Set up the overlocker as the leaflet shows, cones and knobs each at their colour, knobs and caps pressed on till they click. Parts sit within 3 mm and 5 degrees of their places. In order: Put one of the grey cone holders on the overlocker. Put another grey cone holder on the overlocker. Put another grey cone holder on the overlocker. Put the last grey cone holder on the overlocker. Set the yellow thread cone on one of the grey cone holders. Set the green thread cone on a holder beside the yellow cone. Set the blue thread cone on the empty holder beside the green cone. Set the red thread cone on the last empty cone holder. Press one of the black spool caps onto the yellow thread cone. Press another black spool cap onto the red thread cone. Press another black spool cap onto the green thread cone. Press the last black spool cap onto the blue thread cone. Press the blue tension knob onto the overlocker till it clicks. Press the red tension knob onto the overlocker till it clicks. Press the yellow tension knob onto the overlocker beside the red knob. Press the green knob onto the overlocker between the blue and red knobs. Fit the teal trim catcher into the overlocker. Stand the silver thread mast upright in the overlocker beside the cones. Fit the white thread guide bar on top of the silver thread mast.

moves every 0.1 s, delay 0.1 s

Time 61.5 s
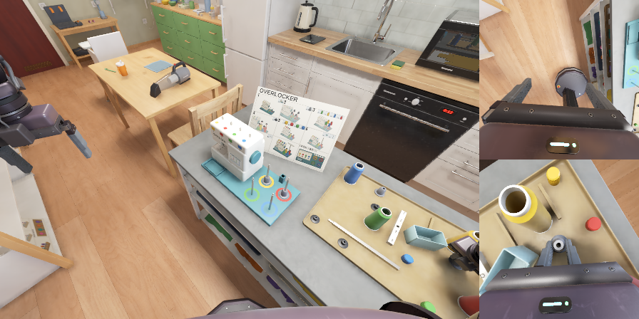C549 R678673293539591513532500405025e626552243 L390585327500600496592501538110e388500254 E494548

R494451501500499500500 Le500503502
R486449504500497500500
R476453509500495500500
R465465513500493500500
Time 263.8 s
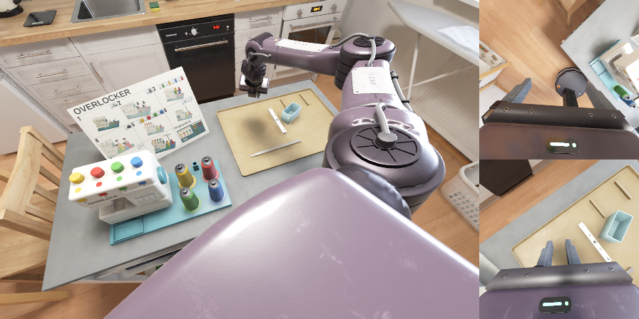C558 R516642428512587548597501476024e561557346 L355581243503600497549501587110e399498184 E456557

R549512506500518500500
R550512505500518500500
R548512505501518500500
R545513504501517500500
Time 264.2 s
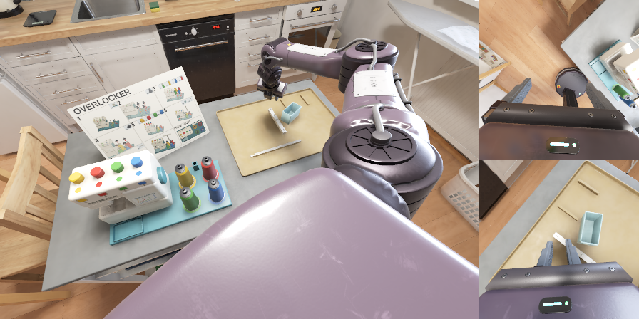C558 R539648431525587542586500449024e563559345 L355581243503600497549501587110e399498184 E456557

R537513503500513500500
R525512502500509499500
R513508500500505499500
hold
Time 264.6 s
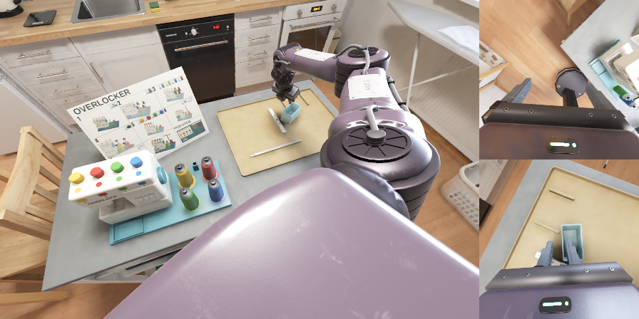C558 R555654433534587537574500433024e560562345 L355581243503600497549501587110e398498184 E456557

hold
R500498498
hold
hold
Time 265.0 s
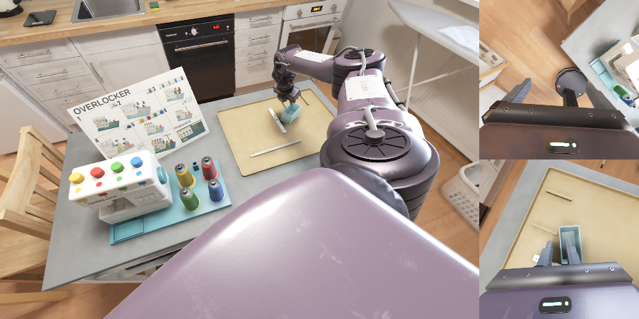C558 R556655433534587536573500432024e560562346 L355581243503600497549501587110e399498184 E456557

hold
R498499497
hold
R500498498
hold
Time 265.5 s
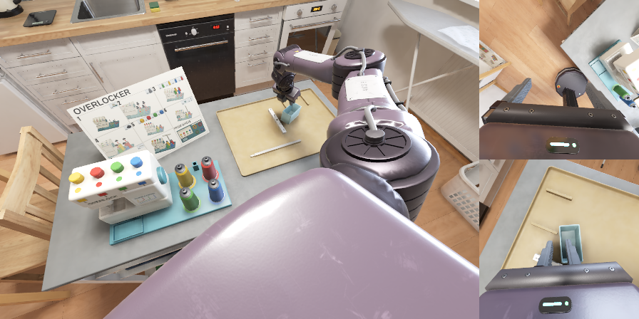C558 R556655433534587536573500432024e560562345 L355581243503600497549501587110e399498184 E456557

hold
R501506498
R501513497
R501518497
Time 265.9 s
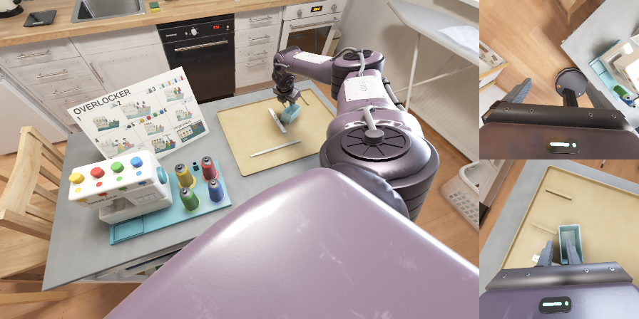C558 R556657433534587536573500432024e560563346 L355581243503600497549501587110e398498184 E456557

R501519498
R500516498
R500511498
hold
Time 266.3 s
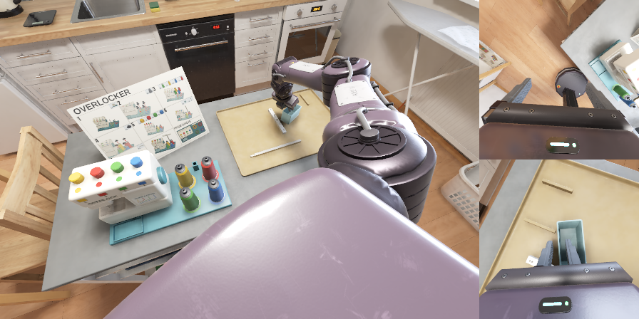C558 R556665432535587536573499432024e556567346 L355581243503600497549501587110e399498184 E456557

R500500498
hold
R500498498501501500476
hold
R500499498500500500500
